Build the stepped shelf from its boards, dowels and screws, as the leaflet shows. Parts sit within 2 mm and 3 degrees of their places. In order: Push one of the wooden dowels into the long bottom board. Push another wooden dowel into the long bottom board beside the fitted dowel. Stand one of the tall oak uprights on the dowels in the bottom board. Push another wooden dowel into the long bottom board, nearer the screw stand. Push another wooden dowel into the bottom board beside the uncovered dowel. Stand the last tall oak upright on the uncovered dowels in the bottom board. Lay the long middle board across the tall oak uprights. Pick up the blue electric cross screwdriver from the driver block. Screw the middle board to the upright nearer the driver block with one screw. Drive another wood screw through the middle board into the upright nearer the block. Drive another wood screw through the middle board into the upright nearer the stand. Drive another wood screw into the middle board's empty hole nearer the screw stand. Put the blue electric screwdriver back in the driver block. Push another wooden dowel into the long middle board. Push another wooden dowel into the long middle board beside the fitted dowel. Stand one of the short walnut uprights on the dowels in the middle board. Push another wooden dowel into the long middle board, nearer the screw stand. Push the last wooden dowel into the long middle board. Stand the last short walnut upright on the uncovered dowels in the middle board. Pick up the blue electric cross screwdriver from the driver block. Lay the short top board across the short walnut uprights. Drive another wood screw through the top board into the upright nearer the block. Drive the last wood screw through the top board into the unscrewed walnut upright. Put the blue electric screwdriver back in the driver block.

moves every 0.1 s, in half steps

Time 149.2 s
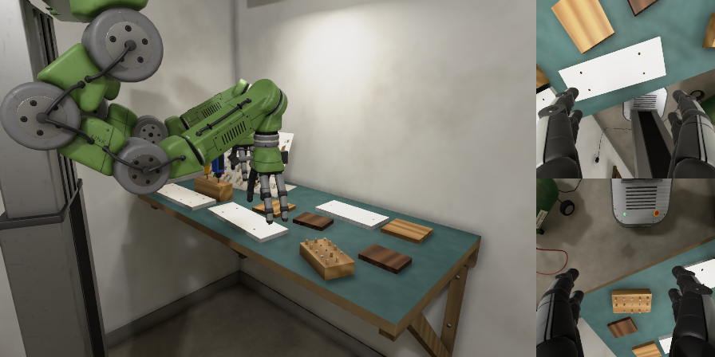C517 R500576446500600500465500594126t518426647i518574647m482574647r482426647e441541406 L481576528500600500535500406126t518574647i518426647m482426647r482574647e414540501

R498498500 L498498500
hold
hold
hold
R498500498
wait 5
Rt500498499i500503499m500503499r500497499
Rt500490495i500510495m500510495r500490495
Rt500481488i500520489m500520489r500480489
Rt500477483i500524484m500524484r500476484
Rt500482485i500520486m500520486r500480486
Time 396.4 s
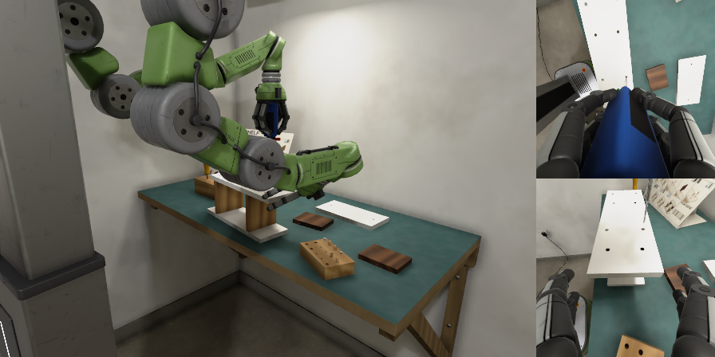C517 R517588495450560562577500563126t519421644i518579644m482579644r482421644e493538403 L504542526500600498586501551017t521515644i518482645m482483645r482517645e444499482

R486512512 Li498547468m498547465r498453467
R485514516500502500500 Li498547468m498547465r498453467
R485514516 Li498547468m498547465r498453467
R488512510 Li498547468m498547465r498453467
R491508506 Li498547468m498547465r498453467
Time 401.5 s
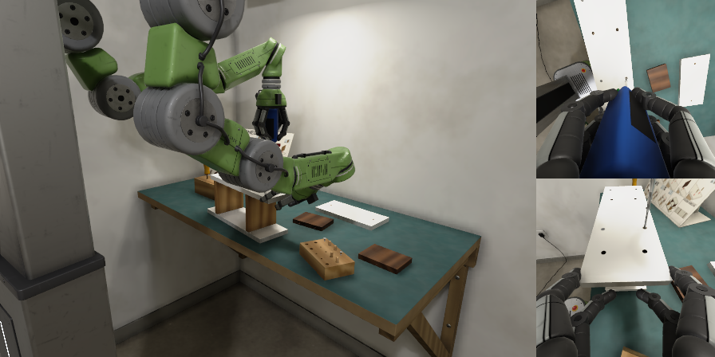C517 R513592499450560562578500563116t519433647i518564647m482528648r482473648e492539404 L504547526500600498586501551017t521515644i518482645m482483645r482517645e444503482

Rt499507502i500485502m500526502r500474502 L498506498i497547468m498547464r497453467
Rt499505502i500489502m500520500r500480500 L496510497i497547468m498547464r497453467
Rt500504501i500491502m500514499r500486499 L496512497i497547468m498547464r497453467
R498500500t500503501i500493501m500510498r500490499 L496512497i497547468m498547464r497453467
Rt500503501i500494501m500507498r500493499 L496508497i497547468m498547464r497453467
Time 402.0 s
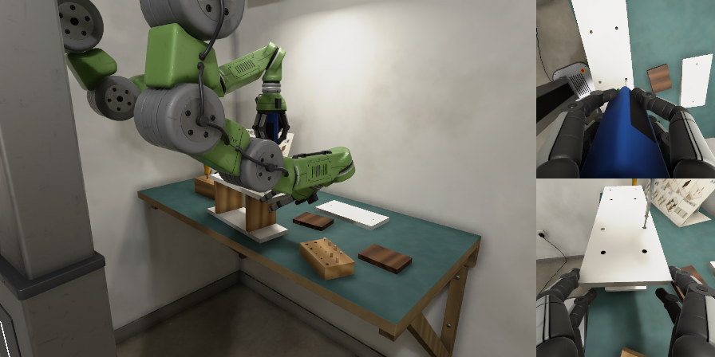C517 R513592499450560562578500563118t519431646i518564647m482555648r482446648e493539404 L504550526500600498586501551017t521515644i518482645m482483645r482517645e444505481

Rt500502501i500495501m500505499r500495499 L496510497i497547468m498547464r497453467
Rt500506501i500489502m500498500r500502500 L496512499i497547468m498547464r497453467
R500500500t500511503i500480503m500488502r500512501 L496514499i497547468m498547464r497453467
Rt500521503i500465502m500473500r500527500 L496516499i497547468m498547464r497453467
Rt500532503i500449498m500460496r500539496 L496518499500500502500i497547468m498547464r497453467
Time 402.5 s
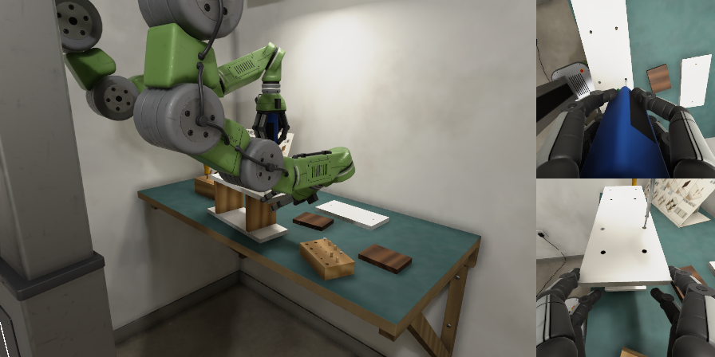C517 R514592499450560562578500563115t519433647i518563647m482540649r482460649e493539405 L504550526501600498586500551017t521515644i518482645m482483645r482517645e444506482

Rt499528503i500455499m500472497r500527497 Li497547468m497547464r497453467
Rt499520503i500466501m500497500r500503500 L496520497i497547468m497547464r497453467
R500500502t499513502i500476502m500518503r500482503 L496522497i497547468m497547464r497453467
Rt500509502i500482502m500525503r500475503 L494526499i497547468m497547464r497453467
R500502502t500507502i500486502m500522501r500478501 L494530499t497468481m500547467
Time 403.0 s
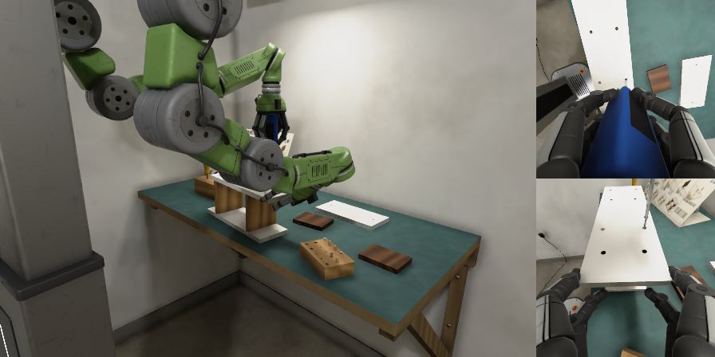C517 R513592499450560562578500563116t519432646i518564647m482540650r482460649e493539405 L504550525500600499586500551017t522515644i518482645m482483645r482517645e444506482

Rt500505502i500490502m500517499r500484499 L494534499
Rt499504502i500492502m500512499r500488499 L496536499
Rt499503501i500493501m500509498r500491498 L496538499
R501502504t499502501i500494501m500507499r500493499 L494538499
Rt500503501i500491502m500503500r500497500 L494538499
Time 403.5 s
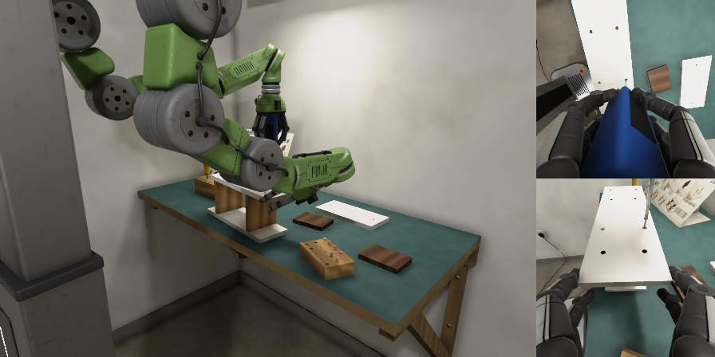C517 R514592499450560562578500563118t518430646i518564647m482557648r482444648e493539405 L504551525501600499586500551017t521515644i518482645m482483645r482517645e444507482

Rt500508502i500485503m500494501r500506501
Rt500516503i500475503m500482501r500518501
Rt500528503i500458500m500465498r500535498
Rt500538502i500444495m500456493r500543492
Rt500531503i500453498m500475496r500524496
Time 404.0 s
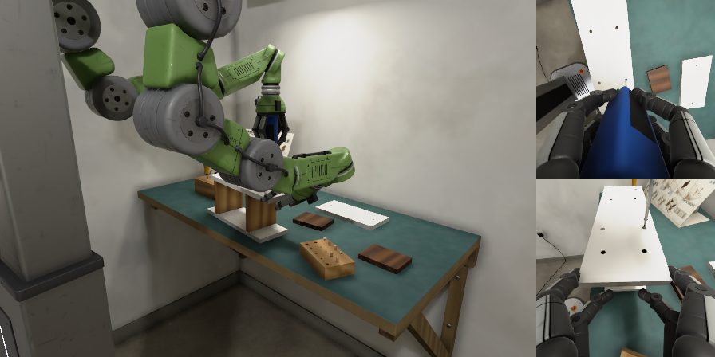C517 R513592499450560562578500562114t519433647i518563647m482519646r482481645e493539405 L504551525501600499586500552017t521515644i518482645m482483645r482517645e444507482

Rt500521503i500465501m500503501r500497501
Rt499514503i500475502m500525505r500475505
Rt499510502i500482502m500529504r500471504
Rt499508502i500486502m500524501r500476501
Rt499506502i500490502m500517499r500483500
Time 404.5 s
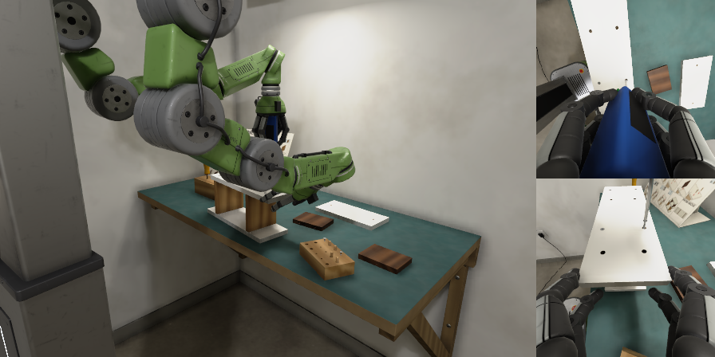C517 R514592499450560562578500563117t519431646i518563647m482546649r482454649e493539405 L504552525501600499586500552017t521515644i518482645m482483645r482517645e444507481

Rt499505502i500492502m500513499r500488499
R500502502t500503502i500495501m500510499r500490499 L496530499
Ri500496501m500508499r500493499 L496534499
Rt500504501m500504499r500496499 L494536499
Rt500510502i500486502m500493500r500507500 L494536499
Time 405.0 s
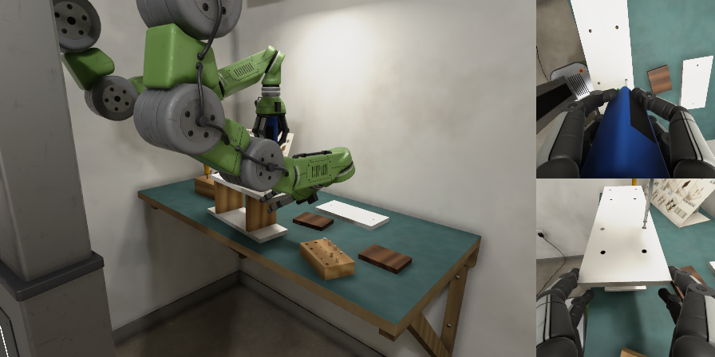C517 R514592499450560562578500563118t519431647i518564647m482558648r482443648e493539405 L504552525501600499586500552017t521515644i518482645m482483645r482517645e444507482

Rt500521503i500468502m500474500r500526500 L496538499
Rt500536503i500446496m500454495r500546495
Rt500539502i500441494m500455492r500544492 L494538499
Rt500530503i500452498m500481497r500519497
Rt499521503i500464501m500511504r500489504 L496538501498502502500
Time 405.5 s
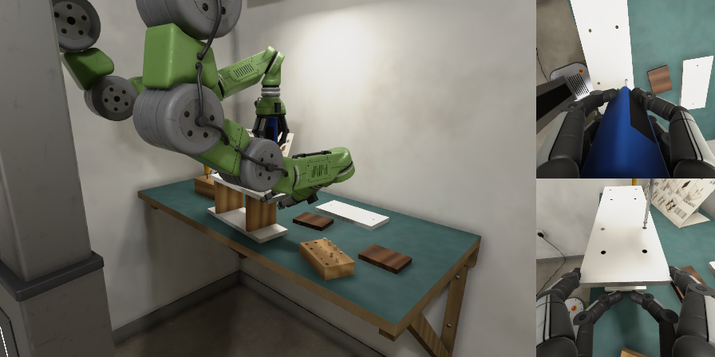C517 R513592499450560562578500563115t519433647i518564647m482513644r482488644e493539405 L504553525501600499586500552017t521515644i518481645m482483645r482517645e444508481

Rt499513502i500476502m500531506r500470506 L496538501
Rt499509502i500483502m500532504r500468504
Rt499506502i500487502m500525500r500475500 L494538499
Rt499505502i500490502m500517499r500483499 L494538499
Rt500504502i500492502m500512499r500488499
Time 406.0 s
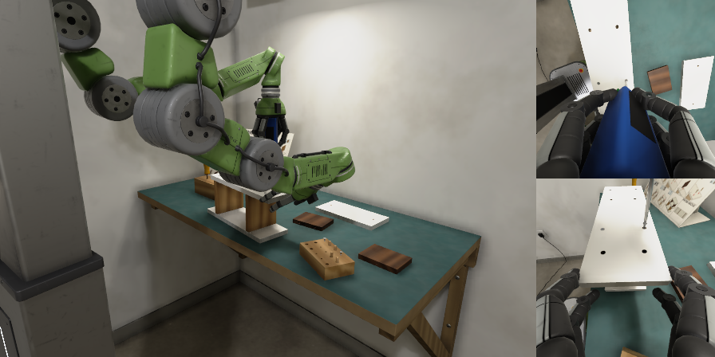C517 R514592499450560562578500563118t519431646i518564647m482551649r482450649e493539405 L504553525501600499585500552017t521515644i518481645m482483645r482517645e444508482

Rt500503501i500494501m500509499r500491499 L496538499
Ri500495501m500506499r500494499
Rt500506502i500490502m500499500r500501500
Rt500512503i500480503m500488501r500512501 L494538499
Rt500522504i500465502m500472500r500527500
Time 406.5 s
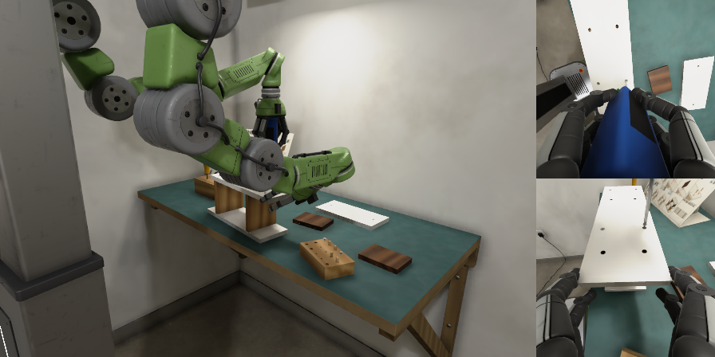C517 R514592499450560562578500563116t519432647i518564647m482551649r482450649e493539405 L504554525501600499585500552017t521515644i518481645m482483645r482517645e444508482

Rt499535502i500447496m500457494r500542494 L494538499
Rt499533503i500449497m500467495r500533495
Rt500524503i500461500m500493499r500508499 L496538499
Rt500515503i500472502m500519504r500482504 L496538499
Rt500510502i500480502m500528504r500472504
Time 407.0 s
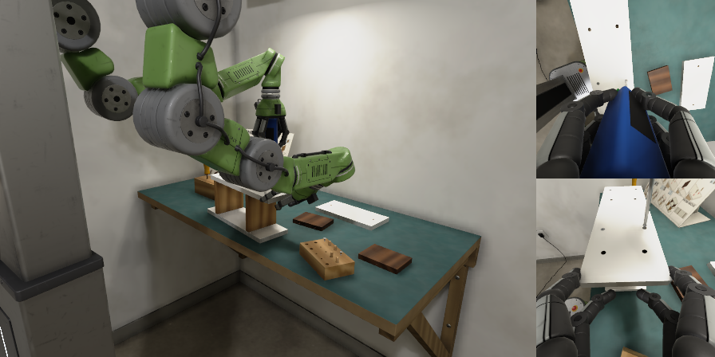C517 R513592499450560562578500563116t519432647i518564647m482529648r482472648e493539405 L504554525501600499585500553017t521515644i518481645m482483645r482517645e444509482

Rt499507502i500486502m500526502r500474502 L494538499
Rt499505502i500489502m500519500r500481500 L494540499
Rt499504501i500492501m500514499r500486499
Rt500504501i500493501m500510499r500490499
Rt500503501i500495501m500507499r500493499
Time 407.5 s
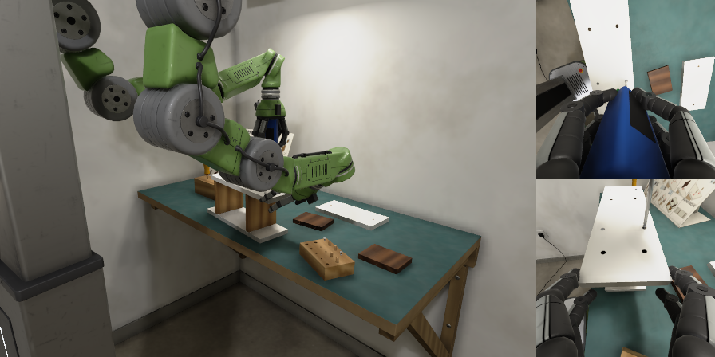C517 R513592499450560562578500563118t519431646i518564647m482555649r482446648e493539405 L504554525501600499585500553017t521515644i518481645m482483645r482517645e444509482

Ri500494501
Rt500506502i500489502m500497500r500503500 L496538499
Rt500514503i500478503m500485501r500515501 L496540499
Rt500526503i500461501m500468499r500532499
Rt499535502i500446496m500457494r500543494 L494538499
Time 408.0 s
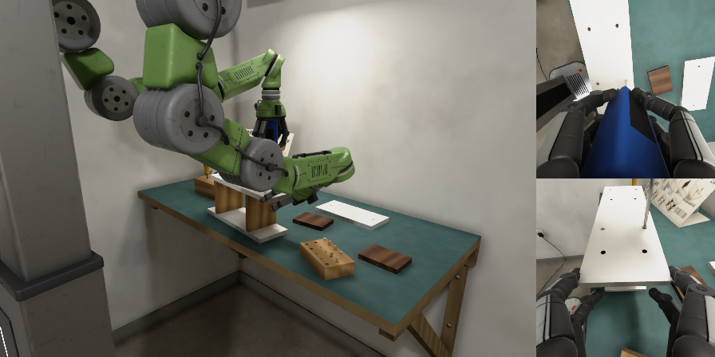C517 R513592499450560562578500563114t519433647i518564647m482536649r482464648e493539405 L504555525501600499585500553017t521515644i518481645m482483645r482517645e444509482

Rt499530503i500452498m500473496r500527496
Rt500520503i500464501m500500501r500500501 L494538499
Rt500513502i500475502m500523504r500477504
Rt500509502i500482502m500529503r500471503 L496540499
Rt499506502i500487502m500524501r500476501
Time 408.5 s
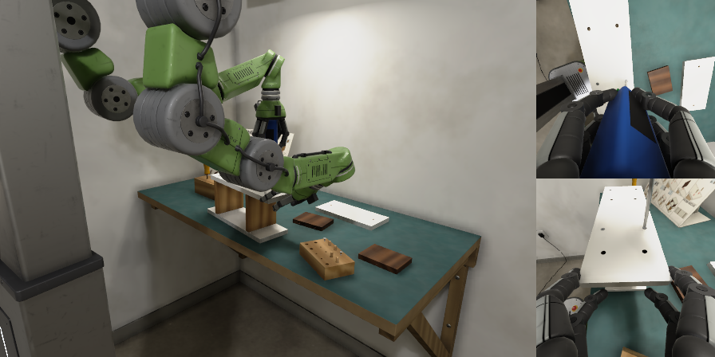C517 R513592499450560562578500563116t519432646i518564647m482541649r482460649e493539405 L504555525501600499585500553017t521515644i518481645m482483645r482517645e444509482

Rt499504502i500490502m500517499r500483499
Rt499503501i500492502m500512499r500488499 L494540499
Ri500494501m500509499r500491499
Rt500503501i500495501m500507499r500493499
Rt500503501i500494501m500504499r500497499
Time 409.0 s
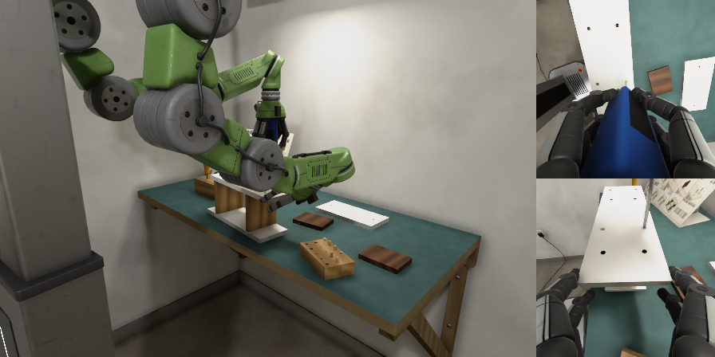C517 R513592499450560562578500563118t519431646i518565647m482557648r482443648e493539405 L504555525501600499585500553017t521515644i518481645m482483645r482517645e444510481

Rt500508502i500487502m500495500r500505500 L496540499
Rt500516503i500475502m500481501r500518501
Rt500527503i500458500m500465499r500534499 L494540499
Rt500529503i500453499m500466497r500534497
Rt500523503i500462501m500485499r500515499
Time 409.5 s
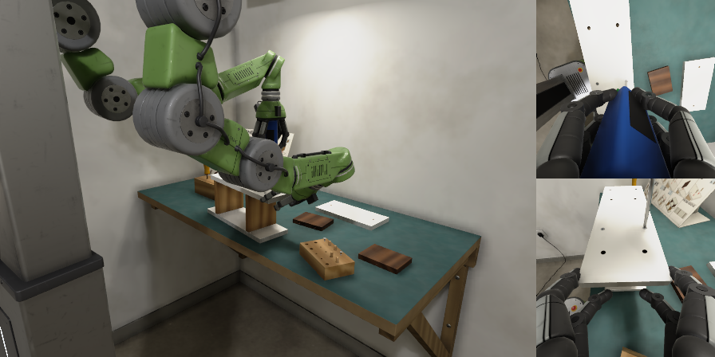C517 R513592499450560562578500562114t519433647i518564647m482525647r482476647e493539405 L504555525501600499585500553017t522515644i518481645m482484645r482517645e444510482

Rt500515503i500473503m500509502r500492502
Rt500510503i500481503m500522503r500478503
Rt499506502i500486502m500524501r500476501
Rt499505501i500489502m500519499r500481499
Rt499504501i500491502m500514499r500486499
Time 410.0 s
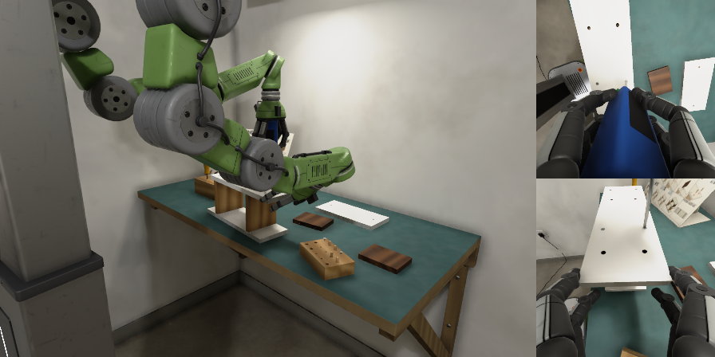C517 R513592499450560562578500563117t519431646i518564647m482550649r482451649e493539405 L504555525501600499585500553017t522515644i518481645m482484645r482517645e444510482

Rt500503501i500493502m500510499r500490499
Rt500503501i500495501m500507499r500493499
Ri500493501r500497499
Rt500508502i500486502m500494500r500506500 L494538499
R500502502t500517503i500473502m500480500r500520500 L496532499
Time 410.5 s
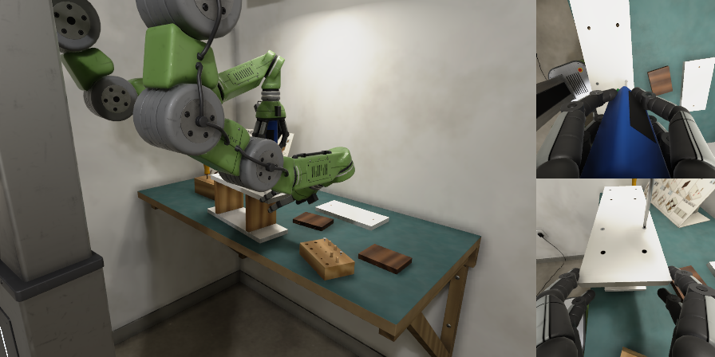C517 R513592499450560562578500563116t519432647i518564647m482555648r482447648e493539405 L504555525501600499585500553017t522515644i518481645m482484645r482517645e444510482

R500500502t500528504i500456500m500464498r500536498 L496524499
R498500500t500530503i500452498m500466496r500534496 L496514499
Rt500517503i500472502m500490499r500510499 L496504499
R498498498t500503501i500496501m500518502r500482502 L496498497
R496498497t500499500i500502500m500526503r500474503 L496492497
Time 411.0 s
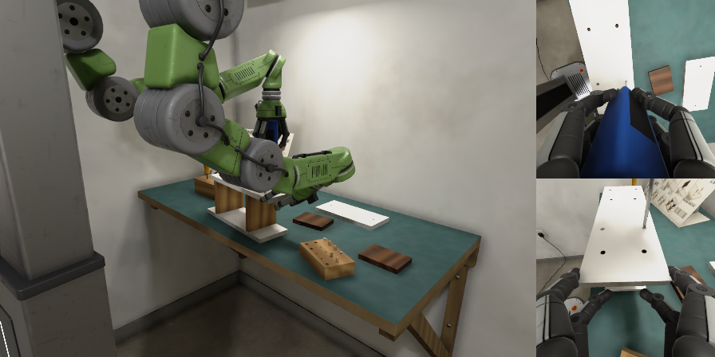C517 R514592499450560562578500563117t519431646i518564647m482535649r482466648e493539404 L504555526500600498585501552017t521515644i518482645m482483646r482517645e444509481

Rt500499500i500502500m500521501r500479501 L496486497
Rt500499500i500502500m500512499r500488499 L492480501500500500500
Rt500498500i500502500r500493499 L480476509500496500500
Rt499494500i500507500m500514500r500487500 L463476522500490500500
Rt499491498i500512497m500522499r500476499 L442478538500480500500
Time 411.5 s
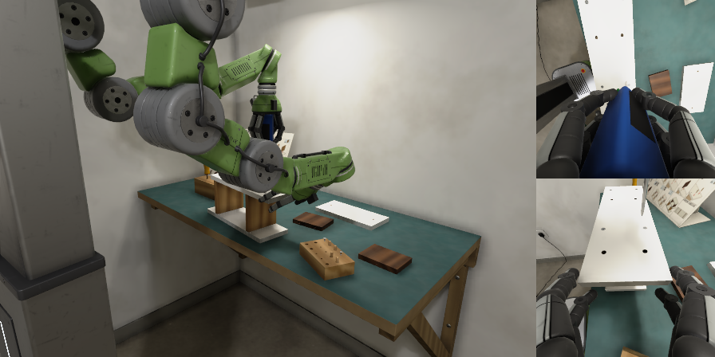C517 R513592498450560562578500563126t519425646i518571647m482557649r482444648e492539404 L499550529500600498583501556017t521515644i518482645m482483646r482517645e442507482

R498498498t499490495i500514494m500525496r500474496 L423484553500474500500
R501494494t500495497i500509496 L409492563500470500500
R506490489t500500499i500503498m500509496 L402494567500466500500
R511484482t500502501i500499501 L400494569502464502500
R519480475t500502501r500498499 L400494567502466502500
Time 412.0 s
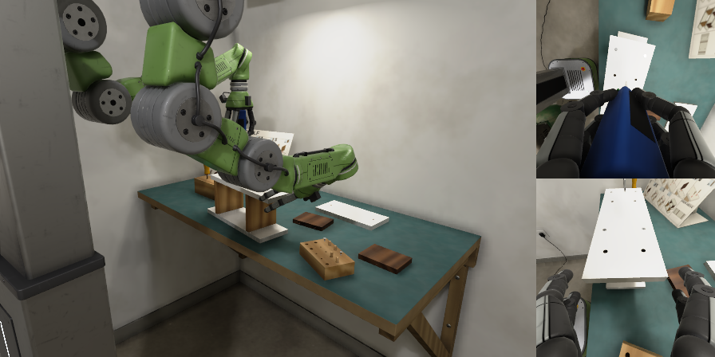C517 R515589496450560562578500563126t518420643i518580643m482578644r482422644e492539403 L475549546500600498563501578017t521515644i518482645m482483646r482517645e430507488

R529476467 L402496567502466502500
R541478457i500499501 L402500567502466502500
R556484447 L402504569502464502500
R568492437 L402506567502464500500
R582496430 L404512566502466500500
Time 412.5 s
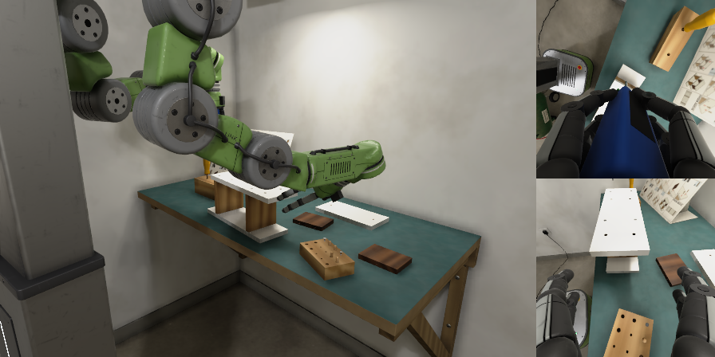C517 R530585483450560562578500563126t518421644i518579644m482579644r482421644e497537401 L449550565500600499535501594017t521515644i518482645m482483646r482517645e420508496

R591500425 L404516566502466500500
R595500424 L404520566502466500500
R596500422 L404520566502466500500
R594500422 L404518566502466500500
R591500425 L407516564502466500500
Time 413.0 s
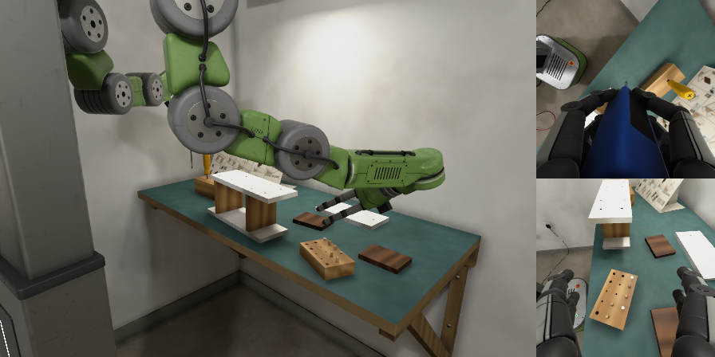C517 R555585463450560563578500563126t518421644i518579644m482579644r482421644e513531399 L424556583501600499504501600017t521515644i518482645m482483646r482517645e410509508

R581500434 L414516557502470500500
R567500443 L430512546502476500500
R546498458 L451506532504482501500
R527498474 L472502517504490501500
R510500488 L489498506502496500500m500547466
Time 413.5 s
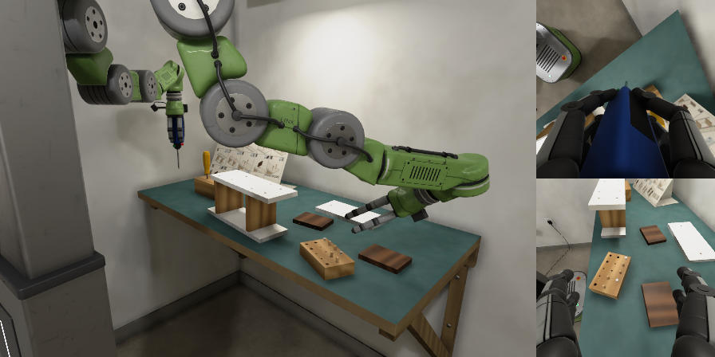C517 R568585453450560562578500563126t518421644i518579644m482579644r482421644e527526397 L410560593501600500487500599017t521515644i518482645m482483646r482517645e402507516

hold
L501496496
hold
hold
hold
R501498496 L501496494
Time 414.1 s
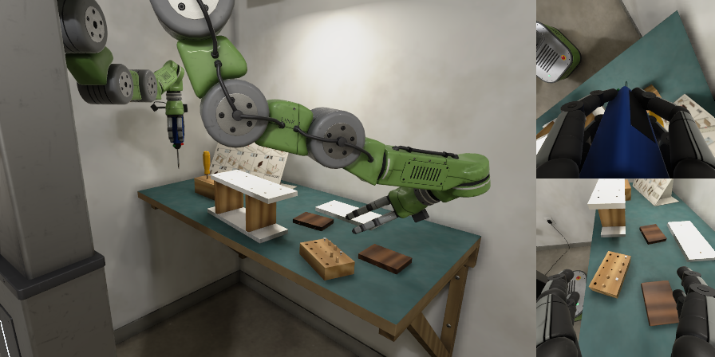C517 R568585453450560562578500563126t518421644i518579644m482579644r482421644e527526396 L410560593501600500487500599017t521515644i518482645m482483646r482517645e402507517

hold
hold
L500494498
hold
hold
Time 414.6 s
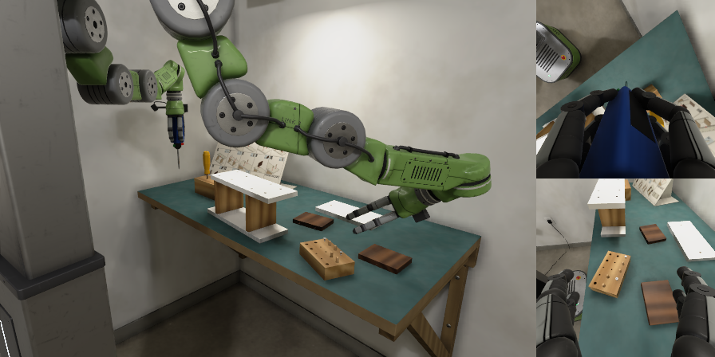C517 R569585453450560562578500563126t518421644i518579644m482579644r482421644e528525396 L410559593501600500487500599017t521515644i518482645m482483646r482517645e402507516

B506499494
B516498483
B528497471
L510500502 B535496465
B536496464
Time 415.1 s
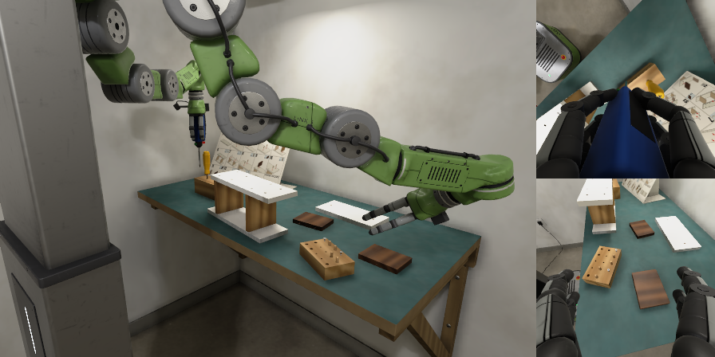C517 R581585448456561566583500556126t518421644i518579644m482579644r482421644e535525396 L435559602501600500495500600017t521515644i518482645m482483646r482517645e418507525

B529497470
B517498482
hold
hold
hold
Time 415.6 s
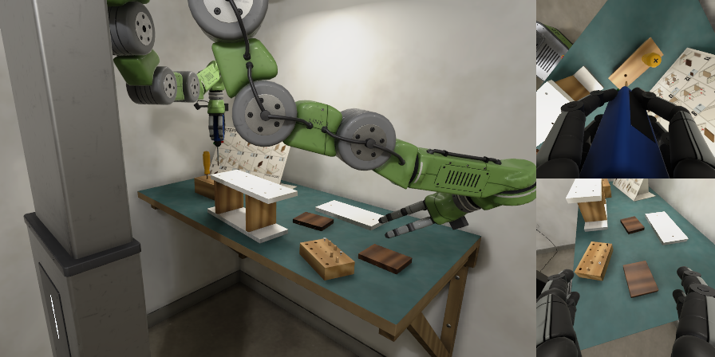C517 R587585445459560568585500552126t518421644i518579644m482579644r482421644e539526395 L448559605501600500500500600017t521515644i518482645m482483646r482517645e431508530

hold
hold
hold
hold
hold
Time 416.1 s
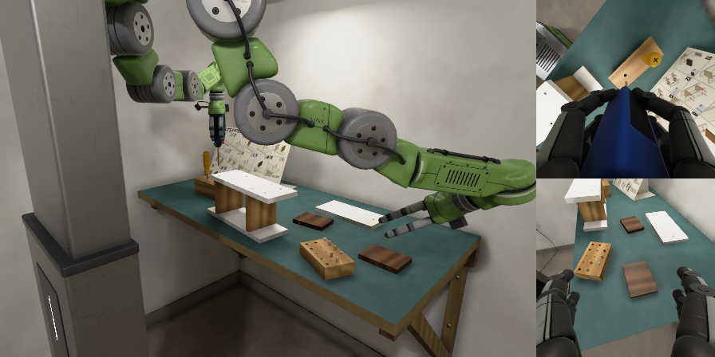C517 R588586446458560568585500552126t518421644i518579644m482579644r482421644e540525395 L449560606500600499500501600017t521515644i518482645m482483646r482517645e431507530

R493494493
hold
R496498497 L497498495
L500512498500502500500
L500528498500504500500
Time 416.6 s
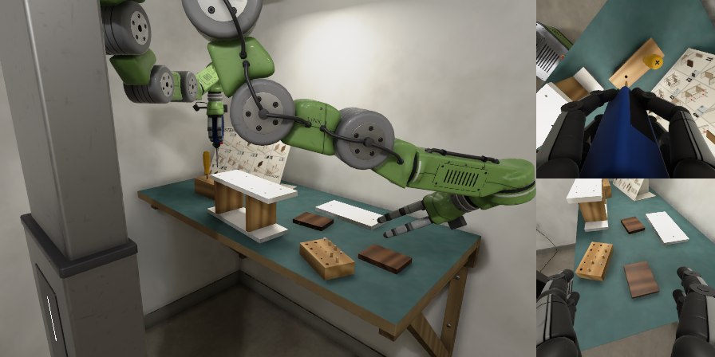C517 R587585445459560568585500552126t518421644i518579644m482579644r482421644e540526395 L448562605501600500501500600017t521515644i518482645m482483646r482517645e431508530

L496544497498508498500
L492554497498510498500
L493548495500508498500
L493534495502506498500
L497516495
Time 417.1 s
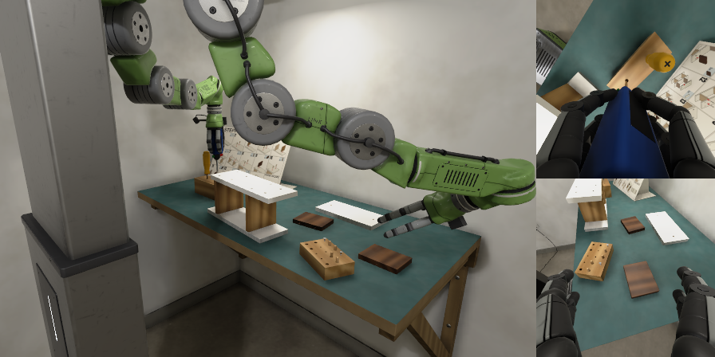C517 R587585446459560568585500552126t518421644i518579644m482579644r482421644e539526395 L447574605502600499507501600017t521515644i518482645m482483646r482517645e430513529

hold
Li499547468m499547465r499453467
hold
R498498498 L498496498
L498498498
L500502498498500500500
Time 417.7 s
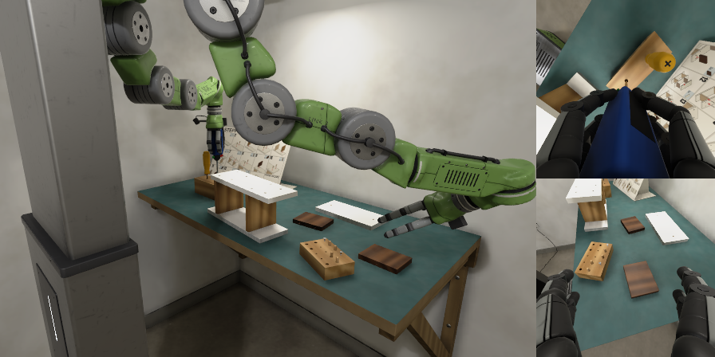C517 R587585446459560568585500552126t518421644i518579644m482579644r482421644e540526395 L447574605502600499508500600017t521515644i518482645m482483646r482517645e430514529

L502508498
L502512498
L502518498
L502522498
L500532498
